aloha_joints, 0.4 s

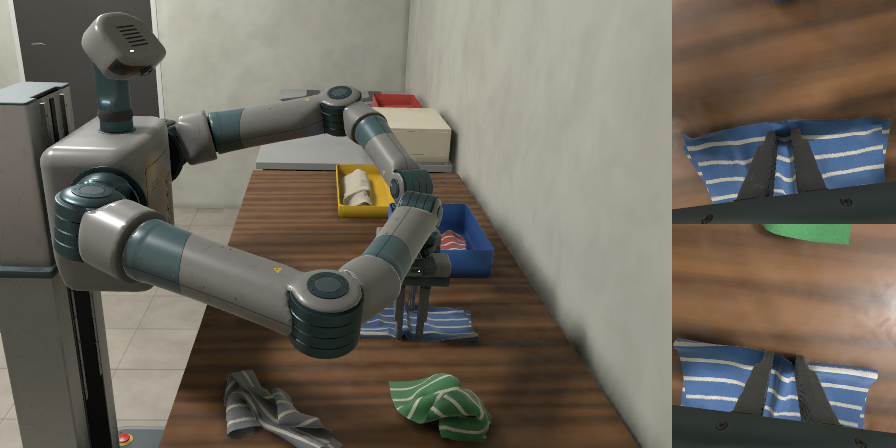R joints 81 30 -78 97 -96 95 157, 626 -123 15, 0 6 -100, -100 3 0, 29. L joints 103 12 -110 87 -75 71 159, 628 -13 16, 0 -5 -100, 100 -3 0, 19. Torso joints 569. Base. Camera 449 -1204 676, 2 93 -37, 100 -2 2
[1.789, 0.208, -1.923, 1.520, -1.317, 1.232, 2.779, 0.15, 1.421, 0.531, -1.369, 1.698, -1.668, 1.652, 2.743, 0.23, 0.569, 0.000, 0.000, 0.000]

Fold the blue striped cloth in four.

[1.793, 0.214, -1.914, 1.511, -1.305, 1.240, 2.764, 0.28, 1.431, 0.528, -1.364, 1.685, -1.659, 1.661, 2.735, 0.28, 0.569, 0.000, 0.000, 0.000]
